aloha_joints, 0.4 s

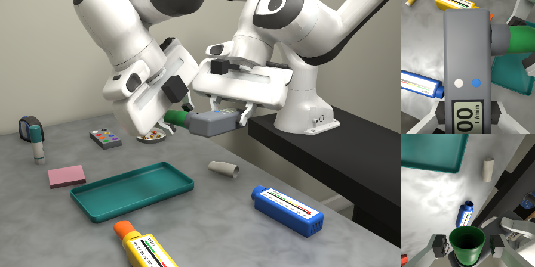R joints 24 49 5 57 14 100 91, 634 5 182, -51 8 -86, -78 -46 43, 52. L joints 21 11 23 124 -55 49 -68, 531 20 172, 51 30 -81, 50 -86 0, 46. Camera 926 723 462, -40 -84 -38, -90 43 0
[0.368, 0.201, 0.394, 2.158, -0.967, 0.863, -1.187, 0.57, 0.418, 0.853, 0.090, 0.990, 0.251, 1.742, 1.596, 0.65]

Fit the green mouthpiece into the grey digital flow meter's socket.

[0.369, 0.200, 0.394, 2.158, -0.967, 0.865, -1.186, 0.45, 0.410, 0.865, 0.088, 0.953, 0.249, 1.770, 1.592, 0.65]
